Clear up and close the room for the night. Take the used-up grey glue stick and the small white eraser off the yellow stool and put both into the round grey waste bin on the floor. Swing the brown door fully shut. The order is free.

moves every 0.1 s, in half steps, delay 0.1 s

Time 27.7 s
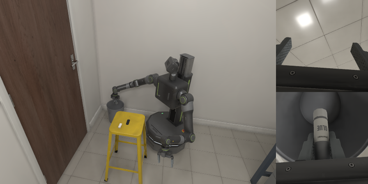C532 R442840716500600500592500460023e512762725 L573817473506591458580471447110e632789528

R501580504
R500576500
R501572498
R501560498
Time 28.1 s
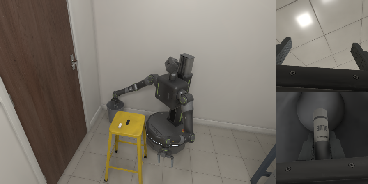C532 R442858717500600500592500460023e508770714 L573817473506591458580471447110e632789528

R500544500502500501530
R502522501
hold
hold
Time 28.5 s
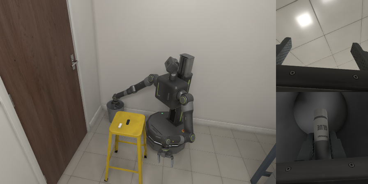C532 R442867717500600500592500461033e502772703 L573817473506591458580471447110e632789528

hold
hold
hold
hold
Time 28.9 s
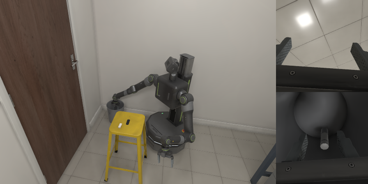C532 R442867717500600500592500460053e502772704 L573817473506591458580471447110e632789528

hold
hold
R499496502
hold
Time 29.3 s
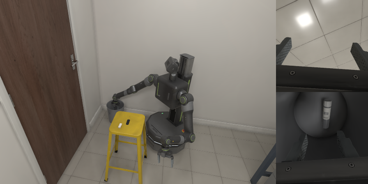C532 R442867717500600500592500460053e502772704 L573817473506591458580471447110e632789528

R500498500
hold
hold
R500466500
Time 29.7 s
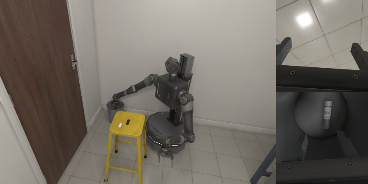C532 R442867717500600500592500460053e502772703 L573817473506591458580471447110e632789528

R500432500
R504412501
R503408499498500499500
R503404499
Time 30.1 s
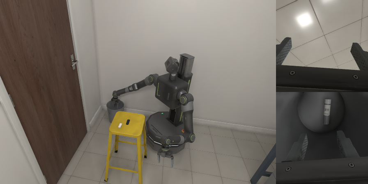C532 R442852717500600501592500460053e509770715 L573817473506591458580471447110e632789528

R501404496498500499526
R504406482499498497500
R501412463499498496500
R495422437499498496500
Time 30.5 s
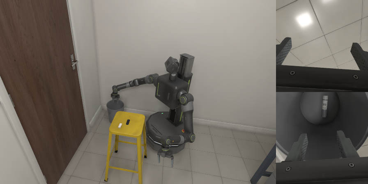C532 R442832714501600500592499461053e512760727 L573817473506591458580471447110e632789528

R486434418495496494500
R483442409493496496500
R480446404492498499500
R481448402492498499500
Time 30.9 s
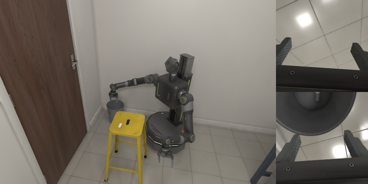C532 R439818696504600497593495463079e506758724 L573817473506591458580471447110e632789528

R479450401491498501500
R479452401491498501500
R479452401489498501500
R480452399489498501500
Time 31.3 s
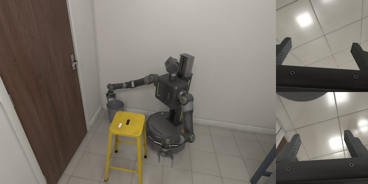C532 R434807674503599490593493465079e499760714 L573817473506591458580471447110e632789528

R481450400491498501500
R483450400491498503500
R483450400491500503500
R485450401491500503500
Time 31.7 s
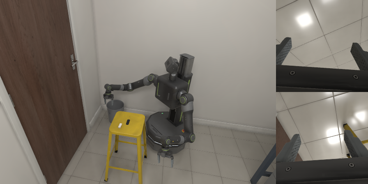C532 R430797652502599483594492467079e491762699 L573817473506591458580471447110e632789528

R485450401491500503500
R487450402491498503500
R490450400491498503500
R494448400491500503500
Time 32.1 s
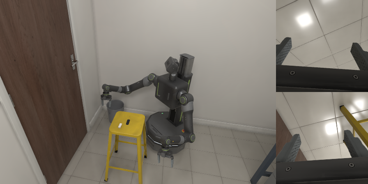C532 R427786630500597476594492468079e484761682 L573817473506591458580471447110e632789528

R493446401491500503500
R495446402491498503500
R499446403493498502500
R503446404495500503500
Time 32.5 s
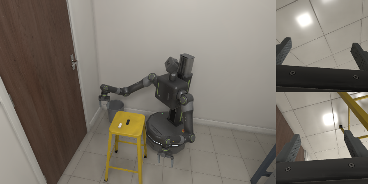C532 R425775608498595470595492469079e480757664 L573817473506591458580471447110e632789528

R505444405495500503500
R511444405495500503500
R515442406495498503500
R521442408497498503500
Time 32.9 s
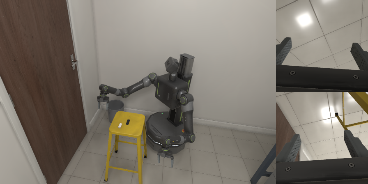C532 R427763586497594467595492470079e478749646 L573817473506591458580471447110e633789528

R524442411
R530442413499498502500
R536444413
R544448415501498503500
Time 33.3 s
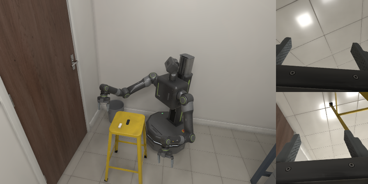C532 R432750566497594466596493471079e480738629 L573817473506591458580471447110e633789528

R549450417
R556454421502498501500
R562458423504498501500
R568462425504498501500
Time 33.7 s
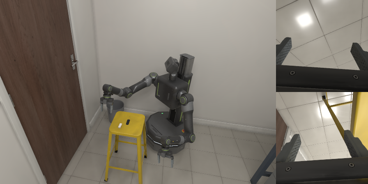C532 R444740548496595468596495472079e486728614 L573817473506591459580471447110e633789528

R572464426504498501500
R573468429503498503500
R576470432503498503500
R577474436503496503500
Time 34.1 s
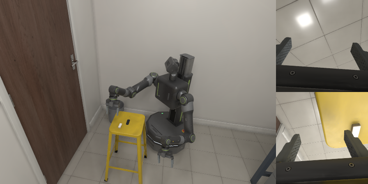C532 R459733531495596471596497474079e495718601 L573817473506591459580471447110e633789528

R573476441
R561480452501498503500
R548484467
R528490484499500502500
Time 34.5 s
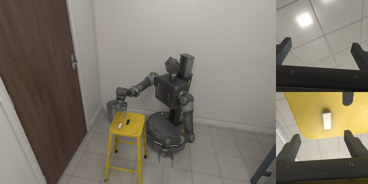C532 R474728519494596473597500476079e505709593 L573817473506591459580471447110e633789528

hold
hold
hold
hold
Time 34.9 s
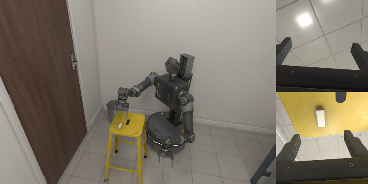C532 R476727517493596473597500476079e508708591 L573817473505591459580471447110e632789528

hold
R500500506
hold
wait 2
R501522498
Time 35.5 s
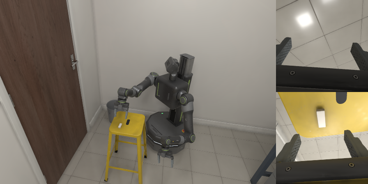C532 R476728517493596473597500476079e507709591 L573817473505591459580471447110e632789528

R498546493500500500475
R497560491
R497558489500498500500
R499550491
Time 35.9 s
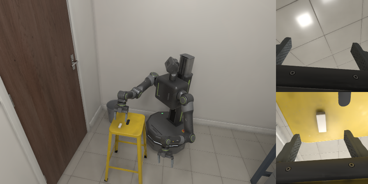C532 R475736516493596473597500475073e508713591 L573817473506591459580471447110e633789528

R500538494
R499530496
R501524498
R502512501
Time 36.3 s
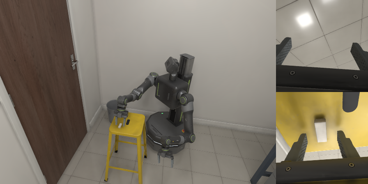C532 R475746513493596473597500476054e509716590 L573817473505591459580471447110e633789528

R501502503
hold
R501498504500500500460
R501498503500500500460
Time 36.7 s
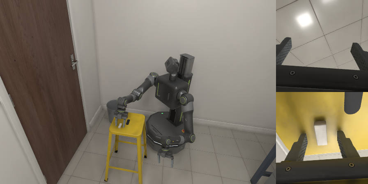C532 R475748513493596473597500476054e509717590 L573817473505591459580471447110e633789528

R501498503500500500460
hold
R503498505498500499464
hold
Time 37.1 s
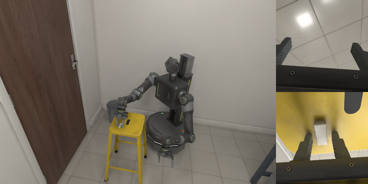C532 R475747513493596473597500476027e509716590 L573817473505591459580471447110e632789528

R501498504500500500500
hold
hold
R501498503500500500495
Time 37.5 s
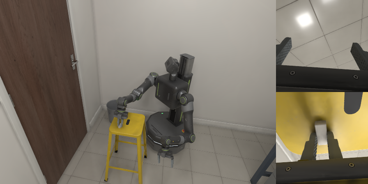C532 R475747513494596473597500476018e509717590 L573817473505591459580471447110e632789528

hold
hold
hold
R502468507
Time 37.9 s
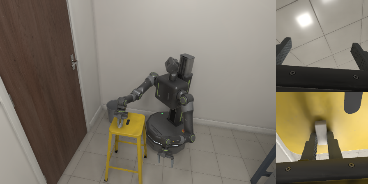C532 R475747513494596474597500476018e509716590 L573817473505591459580471447110e632789528

R503436509498500499504
R503416511
R495414515
R472432535499502497500
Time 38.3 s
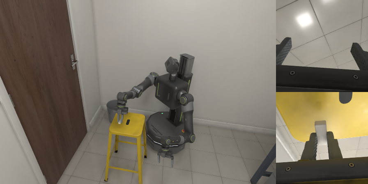C532 R475734514494596473597500476017e509709590 L573817473505591459580471447110e632789528

R449460555497502495500
R433498567497500495500
R430524570497502495500
R431540573497502495500
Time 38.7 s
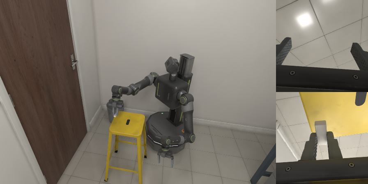C532 R463728525496596471597496475017e501707596 L573817473505591459580471447110e632789528

R437544572497502497500
R441548574496502499500
R445550575496502499500
R449552576497502497500
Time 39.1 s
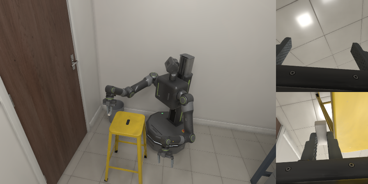C532 R449738541498595469596493474017e491721606 L573817473505591459580471447110e633789528

R452552579
R456554580498502499500
R459554582498502499500
R465554585498502499500
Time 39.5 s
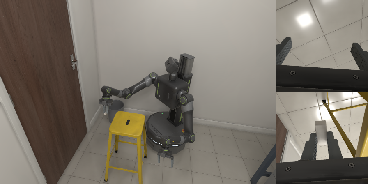C532 R438751558499594467596492473017e484734619 L573817473505591459580471447110e633789528

R468554586498502499500
R472554588
R476552589501502498500
R481550593503504499500
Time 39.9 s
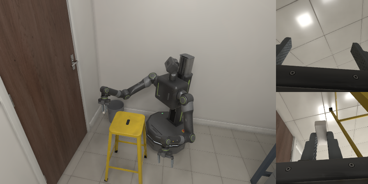C532 R431763577499594466595491472017e481746635 L573817473505591459580471447110e633789528

R487548594
R491548596504502499500
R492548598507502498500
R494546599507502498500
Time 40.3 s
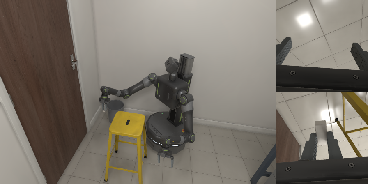C532 R428774598499595469595491469017e480755652 L573817473505591459580471447110e633789527

R498544600506502500500
R502542599506502500500
R504542600507502498500
R504540600507502498500
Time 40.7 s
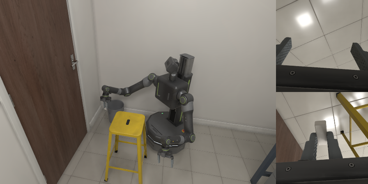C532 R428784620499596473594492467017e483761670 L573817473505591458580471447110e633789527

R506540600509502499500
R508540601509502499500
R510538600509502499500
R512538602509502499500
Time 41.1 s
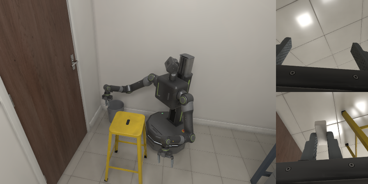C532 R429793642500598479594493465017e487763688 L573817473506591458580471447110e633789528

R512538600509502499500
R514538601509502499500
R516538602511502499500
R516538602511502499500
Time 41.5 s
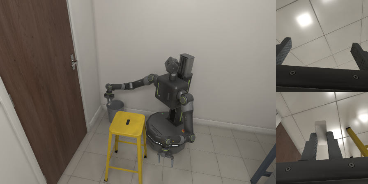C532 R432802665501599486593494464017e494762705 L573817473506591458580471447110e633789528

R517538600508502501500
R519538598508502501500
R520540596510502501500
R519542598510502501500
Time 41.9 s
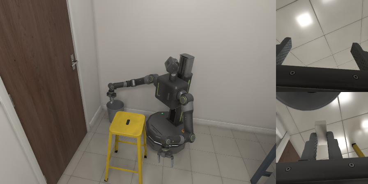C532 R435811687501600493592497462017e501758719 L573817473506591458580471447110e632789528

R520544596508502501500
R520548588506502500500
R518552577506502500500
R513552552504502501500
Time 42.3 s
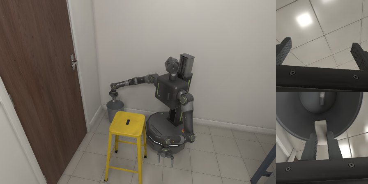C532 R440822707501600499592499460017e508755727 L573817473506591458580471447110e632789528

R507546530
R502526513
R501506503
hold
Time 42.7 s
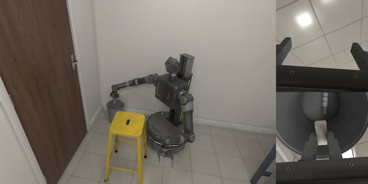C532 R441830713500600500592500460017e510758727 L573817473506591458580471447110e632789528

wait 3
R501496498
R499496496
hold
hold
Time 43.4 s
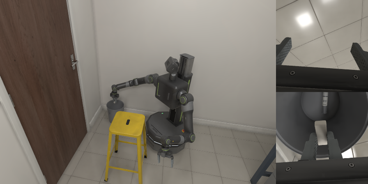C532 R441830713500600500592500460017e510759727 L573817473506591458580471447110e632789528

hold
R505520510
R508544521
R508562521
R506572514
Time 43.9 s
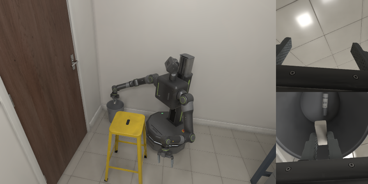C532 R441835715500600500592499460017e511761726 L573817473506591458580471447110e632789528

R502576507501500503500
R499576502
R500574500
R500570500
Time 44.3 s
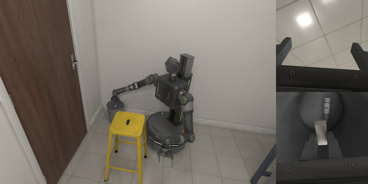C532 R442852717500600500592500460017e509769717 L573817473506591458580471447110e632789528

R502556501
R502540501502500501530
R500520500
R501504498500500500500
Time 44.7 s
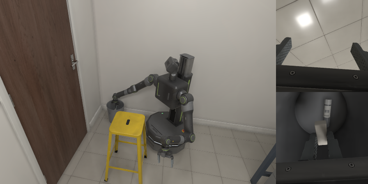C532 R442865717500600500592500460017e503772705 L573817473506591458580471447110e632789528

hold
hold
hold
hold
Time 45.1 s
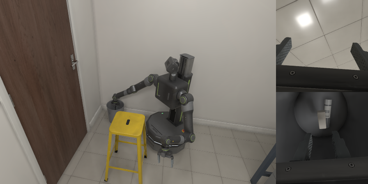C532 R442866717500600500592500460043e502772704 L573817473506591458580471447110e632789528

hold
hold
hold
hold
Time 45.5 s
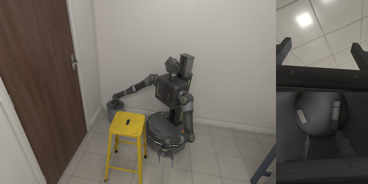C532 R442866717500600500592500460047e502772704 L573817473506591458580471447110e632789528

hold
hold
R500472500
R500446500
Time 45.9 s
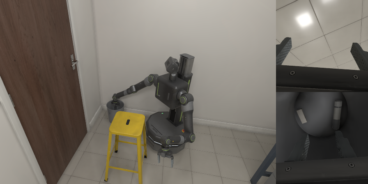C532 R442866717500600500592500460047e502772704 L573817473506591458580471447110e632789528

R502428501
R502420501
R502418501
R503418499500500500540
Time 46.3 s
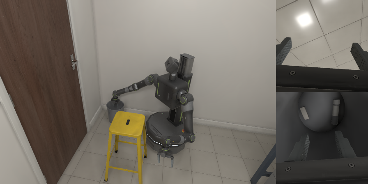C532 R442852717500600500592500460047e510769717 L573817473506591458580471447110e632789528

R501418498500500500540
R500418500498500499540
R502418501498500499540
R502422501500500500540
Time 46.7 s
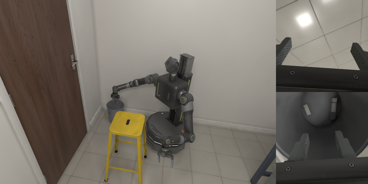C532 R442834717500600500592500460047e512760727 L573817473506591458580471447110e632789528

R500434500500500500540
R500450500498500499538
R502472501
R502490501500500500500
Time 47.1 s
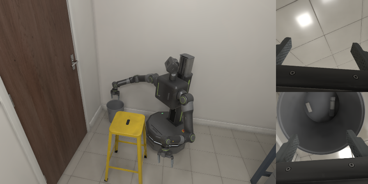C532 R442820717500600500592500460087e512749734 L573817473506591458580471447110e632789528

R501498498
R501496498
hold
hold
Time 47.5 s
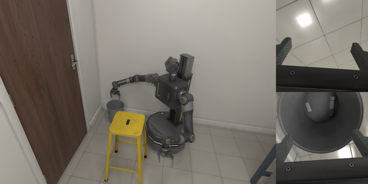C532 R442820717500600500592500460110e512749734 L573817473506591458579471447110e632789528

hold
R497498476
R491498449
R488498433
R489498429
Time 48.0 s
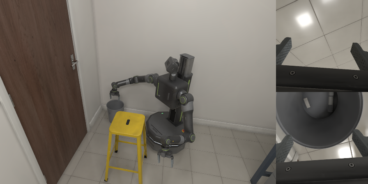C532 R441820710500600500592500460110e510752731 L573817473506591458580471447110e632789528

R490498438
R492496451
R496496473
R501498492
